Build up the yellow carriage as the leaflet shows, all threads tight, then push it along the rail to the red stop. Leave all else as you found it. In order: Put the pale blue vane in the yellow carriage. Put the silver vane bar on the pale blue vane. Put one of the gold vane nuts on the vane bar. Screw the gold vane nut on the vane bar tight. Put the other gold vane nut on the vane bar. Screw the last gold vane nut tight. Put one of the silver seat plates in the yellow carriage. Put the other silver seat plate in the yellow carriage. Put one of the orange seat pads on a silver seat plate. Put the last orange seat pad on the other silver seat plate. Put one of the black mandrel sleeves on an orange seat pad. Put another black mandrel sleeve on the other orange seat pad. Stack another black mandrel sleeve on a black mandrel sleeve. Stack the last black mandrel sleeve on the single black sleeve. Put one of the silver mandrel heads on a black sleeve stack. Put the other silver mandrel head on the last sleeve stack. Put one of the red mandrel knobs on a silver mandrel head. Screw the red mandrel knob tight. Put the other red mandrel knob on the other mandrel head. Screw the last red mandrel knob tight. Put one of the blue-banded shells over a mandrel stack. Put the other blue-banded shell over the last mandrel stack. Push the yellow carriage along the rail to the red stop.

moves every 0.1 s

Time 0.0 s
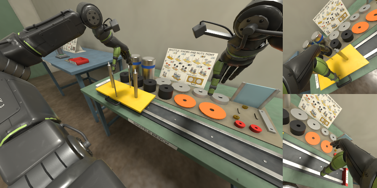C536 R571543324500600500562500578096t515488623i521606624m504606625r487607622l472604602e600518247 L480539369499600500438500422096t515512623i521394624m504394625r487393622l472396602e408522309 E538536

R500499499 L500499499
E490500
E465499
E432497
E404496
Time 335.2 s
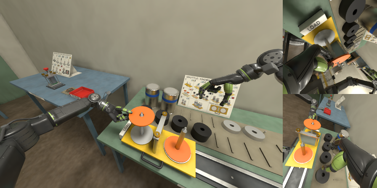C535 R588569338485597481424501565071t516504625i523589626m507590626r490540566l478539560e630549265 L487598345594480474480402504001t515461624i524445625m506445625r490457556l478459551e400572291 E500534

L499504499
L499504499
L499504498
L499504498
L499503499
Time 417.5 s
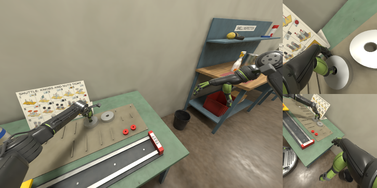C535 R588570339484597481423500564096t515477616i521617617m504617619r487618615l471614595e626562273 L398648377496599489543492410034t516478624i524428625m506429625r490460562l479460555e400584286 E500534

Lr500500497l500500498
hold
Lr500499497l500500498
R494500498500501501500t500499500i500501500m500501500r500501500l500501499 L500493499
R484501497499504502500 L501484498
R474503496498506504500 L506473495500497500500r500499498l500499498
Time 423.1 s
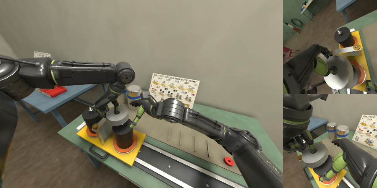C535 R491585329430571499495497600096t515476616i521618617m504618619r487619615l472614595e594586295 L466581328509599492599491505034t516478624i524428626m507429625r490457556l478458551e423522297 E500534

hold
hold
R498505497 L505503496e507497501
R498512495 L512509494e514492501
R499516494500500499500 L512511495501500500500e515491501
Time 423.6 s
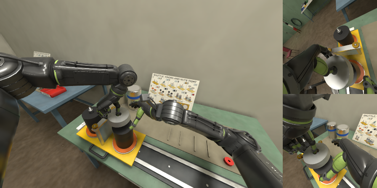C535 R490588329430571498495497600096t515476616i521618617m504618619r487619615l472614595e595588294 L469584327509599492599491505034t517478624i524428626m507429625r490457556l478458551e426520298 E500534

R497516494 L507510497e511493500
R487510495 L502505498e506496499
R477504496
R475499497 L498497499t503465487
R480499497
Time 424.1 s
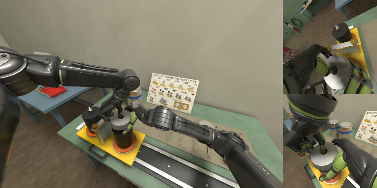C535 R482593327430572498494497600096t515476616i521618617m504618619r487619615l472614595e587591296 L470587327509599492600491505034t516478624i524428626m507429625r490457556l478458551e428518297 E500534

R489499498
R497499499
hold
hold
hold
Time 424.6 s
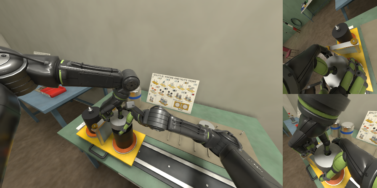C535 R479593327430572499494497600096t515476616i521618617m504618619r487619615l472614595e584592297 L470587327509599492600491505034t516478624i524428626m507429625r490457556l478458551e428518297 E500534

hold
Rt500508505i500486508m500487507r500487507l500489508
Rt500512507
Ri500484507m500487506r500487506l500490507
Rt500508503i500496501m500495501r500490502l500495503
R499499497t500518505i500490504m500499500r500496500
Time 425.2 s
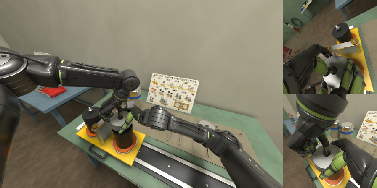C535 R480593327430572499495497600096t515481620i521610623m504606625r487604622l472602603e584592297 L470587327509599492600492505034t515477624i524428626m507428625r490457556l478458551e428518297 E500534

Rt500533506i500483505m500496500
Rt501544505i499476506m500492501
Rt502540504i499475506m500489501
Rm501488501
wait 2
Rt503539504r499512497l498506496
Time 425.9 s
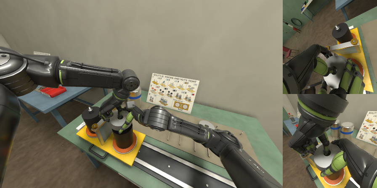C535 R480592327430572499495497600096t514487622i522609623m503607625r487603621l472601604e584592297 L470587327509599492600492505034t515477624i524428626m507428625r490457556l478458551e428518297 E500534

Rr499515495l498504497
Rr499514495l498504497
Rr499509496l498505497
Rr499506498l498505497
hold
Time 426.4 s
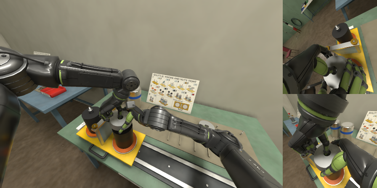C535 R480592327430572499495497600096t514487622i522609623m503607625r486620615l469606601e584592297 L470587327509599492600492505034t515477624i524428626m507428625r490457556l478458551e428518297 E500534

Rr500503499l499504497
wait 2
L501498499t503473492i498515496m499514495
Lt501491498i499505499m500505499e502497500
Lt500501500i500499500m500499500
Lt500503500i500497500m500497500
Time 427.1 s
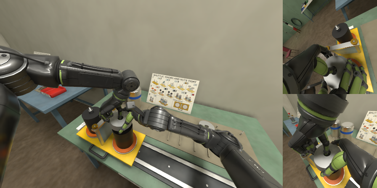C535 R480593327430572498495497600096t514487622i522609623m503606625r486623615l469607601e584592297 L470588327509599492600492505036t515478624i524427626m507427626r490457556l478458551e428518297 E500534

L501498499500500500500t500505500i500495500m500495500
Lt500510500i500492500m500492500r500502504l501502503
Lt500507500i500495500m500495500l500501503
Lt500504500r500502507l500501504
Lt500501500i499501500r500500504l500501502e502498499
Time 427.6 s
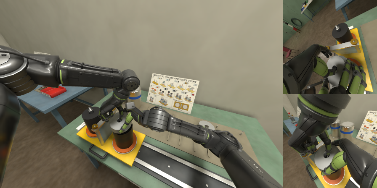C535 R479594327430572498494497600096t512491623i522606624m503607625r486623615l469607600e584592297 L470587327509599492600492505050t515486624i524420626m507420626r490459560l478459554e428517297 E500534

Lr500500503l501502504
Lr500500502e504495498
Lr500500502l501501503
Lr500500502
Lr500500502l500500502
hold
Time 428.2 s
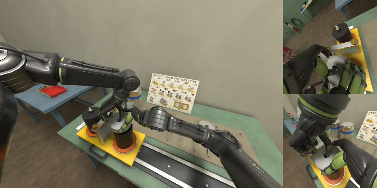C535 R479593327430572498494497600096t512491623i522606624m503607625r486623615l469608600e584592297 L470587327509599492600492505050t515486624i523421626m507420625r490459565l479461559e430515296 E500534

R500498499 Lr500501501
R500502499 Lt501500501
R500508499
R501512499
R501516499
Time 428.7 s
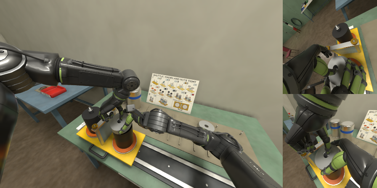C534 R479596327430571499494496600096t515491624i523606624m503605625r486623615l469608600e584594296 L470587327509599492600492505050t515486625i523421626m507420625r490460566l479461560e429515297 E500534

R499518500
R499520500498500498500
R498521500497501496500l499504497
R497519498497500496500
R498514498497500496500l499504497
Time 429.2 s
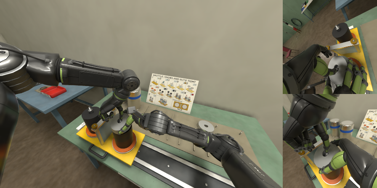C534 R480598328430572499494496600096t521492624i525609623m503600625r486623615l468610598e584595296 L470587328508599492600492505050t515486625i523421626m507420625r490460566l479461560e429516297 E500534

R499510498l499504497
R498508498l498504497
Rl498504496
hold
hold
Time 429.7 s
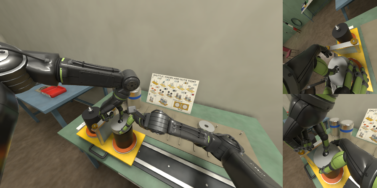C534 R481598327431572498495497600096t521492624i525609623m503600625r486623615l467613596e585595295 L470587327509599492600492505050t515486625i523421626m507420625r490460566l479461560e429516297 E500534

R498509498
R498511498
R498514498
R499516498
R499518498498500496500
R498518498
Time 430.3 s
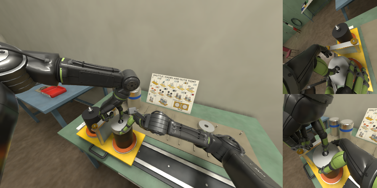C534 R481600327431572499495497600096t523492624i525609623m503600625r486623615l467613596e585596295 L470587327509599492600492505050t516486625i523421626m507420625r490460566l479461560e429516297 E500534

R497517497
R498499499500500500500
hold
hold
R500501499
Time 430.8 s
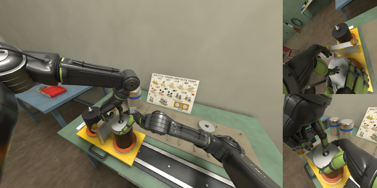C535 R481599327430571498495498600096t521492624i523609623m502600626r486623615l467613596e586596294 L470587327509599492600492505050t516486625i523421626m507420625r490460566l479461560e429515296 E500534

hold
Rt497526503i498482505m502496500l499503497 L499498499
Rt499509502i499494502m501499500l500501499 L499494499
Rt500499499i500501499m500501500r500501499 L500489499e504490495
Rt500497498i500503498m500504500r500503497l500503497 L500484499e506484491
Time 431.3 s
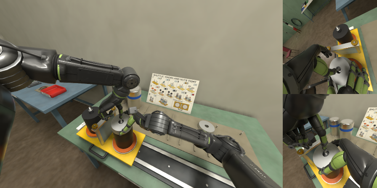C535 R481599327430572498495497600096t521490623i523610622m502600626r486624614l467612597e586596294 L470584327509599492600492505050t516486625i523421626m507420625r490460566l479461560e430513295 E500534

Rt498495498i500505497m500506500r500505496l500505496 L500481499e505485491
Rt496486492i499510493m501516494r501503496l502505496 L500481499e505486491
Rt495486493i499507495m502516492r501496501l503504496 L500483499e506485491
Rt496492495i499504497m503513491r501493503l503501499 L500486499e505489493
Ri499500500m502507496r501494503l502500500 L500490499
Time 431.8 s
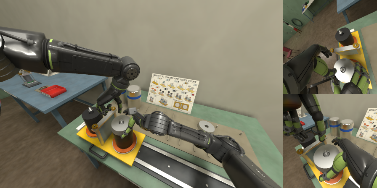C535 R481600327431572498495497600096t516476616i522619616m504619617r487622613l470617592e586596294 L470576327509599492600491504050t516486625i523421626m507420625r490460566l479461560e432505290 E500534

Rt499500500m501501499r501496502l502499501 L500495499
Rm500499501l501499501 L500497499
hold
hold
R500487499
R500476498
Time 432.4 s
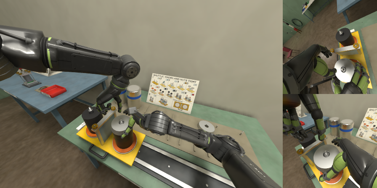C535 R481598327431572498495497600096t516476616i521618617m504619618r487619614l471616594e585595295 L470575327509599492600491504050t516486625i523421626m507420625r490460566l479461560e432505290 E500534

R500470498
R500470499
R500480499e497486508
hold
R500499499
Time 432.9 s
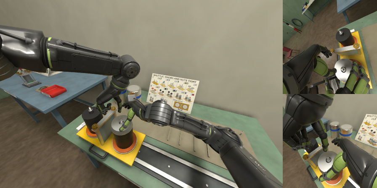C535 R481587327431572499495497600096t516476616i521618617m504619618r487619614l471616594e584588299 L470575327509599492600491504050t516486625i523421626m507420625r490460566l479461560e433505290 E500534

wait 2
Rt499501501i500498501m500499501r500498501
Rt501505503i501495504m501496503r500476505l501491506
Rt500508505i502491506m502492505r500438492l503460513
Rt501511506i502488506m502489506r502427464l506431495
Rt501509505i502492504r503448452l506434464
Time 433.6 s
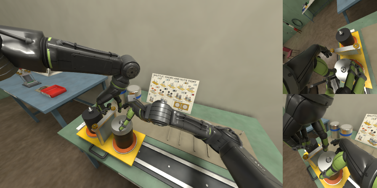C535 R481587327431572499495497600096t516483620i523610622m506612622r488560608l474577606e583588299 L470575327509599492600491504050t516486625i523421626m507420625r490460566l479461560e432505290 E500534

Rt500505503i501496502m501495503r502479462l505461456
Rt499502501r501496484l501492471
Rl500500492
Rr500500498l501500498
R502500499t500505501i500495501m500494500r500501496l501500497 L499499499
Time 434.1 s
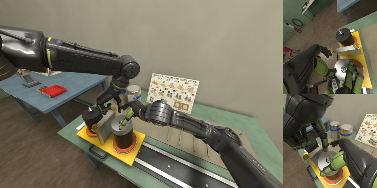C535 R481587327431572499495497600096t515488623i524606624m507607625r490540569l479539563e583588299 L470575327509599492600491504050t516486625i523421626m507420625r490460566l479461560e432505290 E500534

R510502501499501498500t500512501i500488501m500488500 L497499499500503500500
R519505504499503497500t500512501i500487501m500488500 L495498500501507499500
R529508507498504496500t500513500i500489500m500488500r500500499l500500499 L493498501501511498500
R536511508497504495500t500512500i500489500m500488500 L491498501501514498500
R542513509497505494500t500513500i500489500m500488500 L489497501502515498500
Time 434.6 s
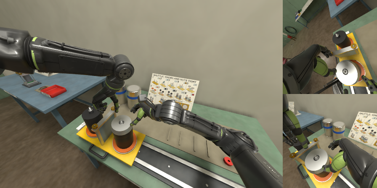C535 R496592331436577500501501600066t515507624i524587626m507588625r490540566l479539560e593588295 L466574328510599492598489486050t516486625i523421626m507420625r490460566l479461560e427505288 E500534

R546515510497506493500t500507500i500496500m500495500e533493483 L488497501502517498500
R547515511497506492500t500505500i500496500m500495500e532491483 L487497501502517498500
R546515511497506492500t500504500e528492482 L487497502502517497500
R546515511496506493500t500515498i499492499m500492498r500500498l500500498e526493481 L487497502501517497500
R546515512496507493500t500505500i500497500m500497500r500500499l500500499e524492481 L487498502501517498500
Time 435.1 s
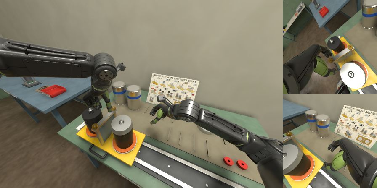C535 R522601337447585501513507599044t515520624i523578625m506578624r490540565l479539559e610584285 L459573330512599492588485455050t516486625i523421626m507420625r490460566l479461560e414506282 E500534

R547515512497507492500t500497500i500501500m500500501r500500501l501500500 L487498501502517498500
R546514511497506492500i500503500m500503501r500500501l500500501 L488497501502517497500
R546515511496506493500i500502500r500500501 L488497502502517497500
R546515511496506493500 L487497502502518498500
R546515511497506493500 L487498502502518498500
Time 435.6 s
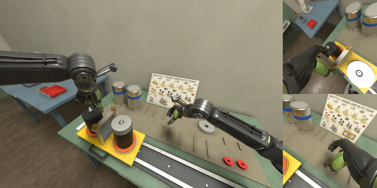C535 R548610344460592501526511596052t515514624i523581625m507581625r490540566l478539560e620581275 L452572331514599491567484427050t516486625i523421626m507420625r490460566l479461560e400512276 E500534

R546515511497506492500 L487498502502517497500
R547515511497506492500 L487498501501517497500e480512485
R546515512497507493500 L487497502501517498500
R546515512497507493500 L488497502502517498500
R547515511497506492500e505494495 L488497502502517497500
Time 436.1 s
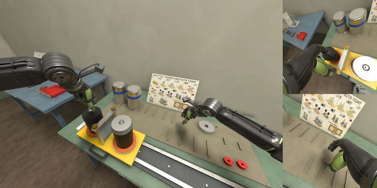C535 R575619351473596499539512591052t515513624i523581625m507581625r490540566l478539560e625578269 L445571333516598490539484409050t516486625i523421626m507420625r490460566l479461560e388520268 E500534

R546515511497506492500 L487498502502517497500
R546515512497506493500 L487498502502517497500
R546515512496506493500 L487497502502517497500
R546515511496507492500 L487497502502517498500
R546515511497507492500 L487497502502517498500
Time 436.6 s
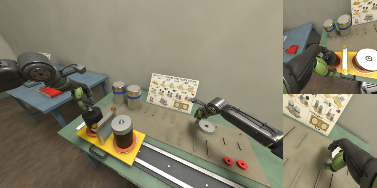C535 R601628358486599494551513585052t515513624i523581625m507581625r490540566l478539560e626577268 L438570334517598488507487401050t516486625i523421626m507420625r490460566l479461560e380529261 E500534

R546516511497506493500 L488497502502517497500
R546515511497506493500 L488497502501517497500
R544515511497506492500 L487498502501517498500
R540513511498505493500e492500512 L487497502502517498500e496506495
R534511509499505494500 L487498502502517497500e497505496
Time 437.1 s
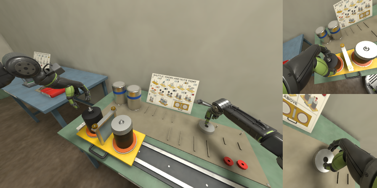C535 R626637364497599489561511578052t515513624i523581625m507581625r490540566l478539560e622578273 L431569336517597485474490404050t516486625i523421626m507420625r490460566l479461560e377535257 E500534

R527507506499504495500 L488497502502517497500
R518505504499502497500 L488498502502518498500
R509502502500501498500 L487497502502518498500
L487497502501517497500
L487498501501517497500
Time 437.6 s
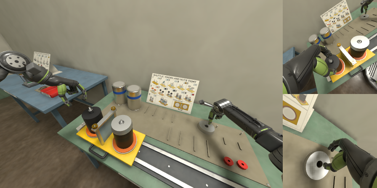C535 R633639366501599488564509576052t515513624i523581625m507581625r490540566l478539560e620579276 L424568337517597483444495418050t516486625i523421626m507420625r490460566l479461560e377538258 E500534

L488498502502517498500
L490498502502515498500
L491497501501513498500
L493498500501510499500
L495498500501507499500
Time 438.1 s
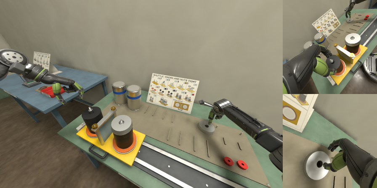C535 R633639366501599488564509576052t515513624i523581625m507581625r490540566l478539560e620579276 L419568338516597482425500434050t516486625i523421626m507420625r490460566l479461560e378539262 E500534

hold
L499499499
L500499499500500501500
hold
L500499499500500500500
hold
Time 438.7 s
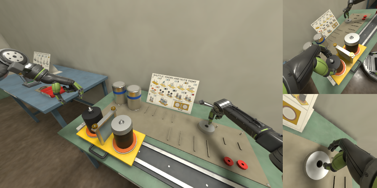C535 R633639366501599488564509576052t515513624i523581625m507581625r490540566l478539560e620579276 L419568339516597481424500435050t516486625i523421626m507420625r490460566l479461560e379539263 E500534

R500500499
R498505500500501500500
R496510500
R497514499
R499516499
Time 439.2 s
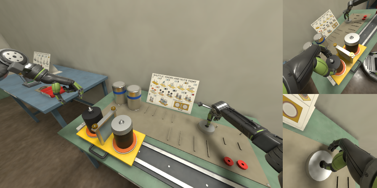C535 R632644366501599487565509576052t515513624i523581625m507581625r490540566l478539560e619581277 L419568339516597481424500435050t516486625i523421626m507420625r490460566l479461560e379539263 E500534

R500515499
R500512499
R500507499
hold
hold
hold
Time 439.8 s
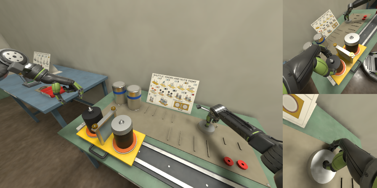C535 R632649366501599488565509576052t515513624i523581625m507581625r490540566l478539560e617583277 L419568338516597481424500435050t516486625i523421626m507420625r490460566l479461560e379539263 E500534

Rt500513500i500488500m500488500
hold
Rt500512500i500488500m500488500
R500499499t500499500i500498500m500499500
Rt501513497i499493498m499494497r500500499l501500499
Rt502528492i498486496m499487495r500500497l501500497
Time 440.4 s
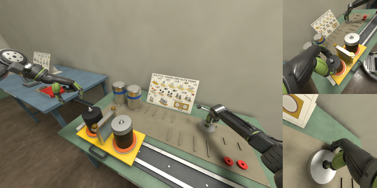C535 R632649366501599488565509576037t516521624i524573626m506572625r490540566l479539559e617583277 L419568338516597481424500435050t516486625i523421626m507420625r490460566l479461560e379539263 E500534

Rt503537487i498481495m499483493
Ri498482495r500500497
Rt503536486i498480494m500481493r500500497l501500497
hold
Rr500500497
Rr500500497l500500498
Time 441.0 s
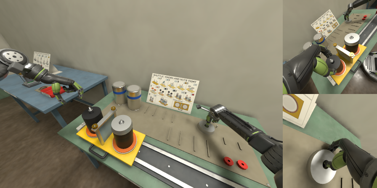C535 R632649366502599488565508576035t516522624i524572625m506572625r490540561l479539555e617583277 L419568338516597482424500435050t516486625i523421626m507420625r490460566l479461560e379539263 E500534

hold
Lt499502500i500497500
Rt502536487r500501498l500501498 Lt499513500i500484498m499491499r499500506l500500501
Lt500532495i499466491m499478496r498492526l501500515
Lt500543486i498457484m498460489r496456547l497479541
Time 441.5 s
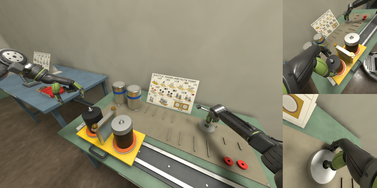C535 R632649366502599488565508576035t516522624i524572625m506572625r491540557l479540552e617583277 L419568339516597481424500435074t515498625i523406624m506412625r489460574l479462563e379539263 E500534

Rr499501499l500501499 Lt500536484m498463487r494419536l491440540
Lt498522486i498480488r499417512l490416510
Lt500509491i499492494m499486492l493432485
Rr500502499l500501500 Lt500504495m500492495l498467479
Lr501495496l500491490
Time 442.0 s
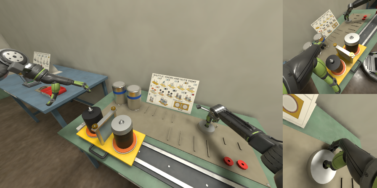C535 R632649366502599488565508576035t516522624i524572625m506572625r490541556l478541551e617583277 L419568339516597481424500435096t515536607i521371607m504372610r487371606l469378587e379539263 E500534

R499494499 L505500498499499499500t501493507i500512510m500509507r500509507l503505505e501497500
R499485498 L515502496498497497500t500490509i500504504m500503502r500506505l502504504e500498499
R494475497500502501500 L526504495497495495500t500491506i500504502m500503501l502504504e499501498
R485470493500505501500 L534506493496494493500t500499501i500505504m500505504r500505504l501503503e499502499
R472469489500508500500 L540507491495493492500t500501500i500504504m500504504l500502502
